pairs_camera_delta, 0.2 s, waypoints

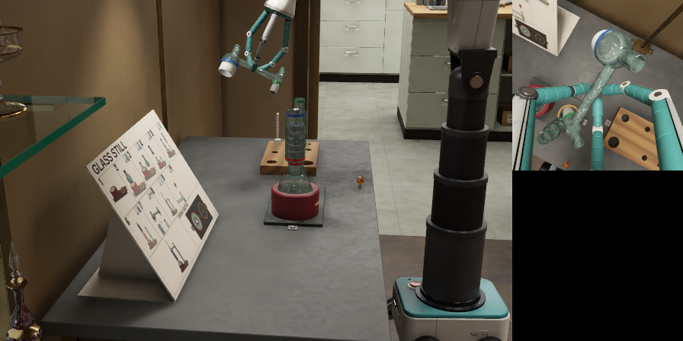R -2 -264 1740, -39 90 19, 13 -15 98, 15, tips 0 -18 199, 10 6 198, -10 6 198. Base. Camera 648, -1 -95 -33

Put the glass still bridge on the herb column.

position x=+30 y=-6 z=-44 rotation rx=+13.0 ry=-22.5 rz=-3.8 grip=-15 thumb thumb_x=+0 thumb_y=+14 thumb_z=-5 index index_x=-1 index_y=-9 index_z=-2 middle middle_x=+1 middle_y=-9 middle_z=-2 | base forward=+0 left=+0 turn_left=+0.0
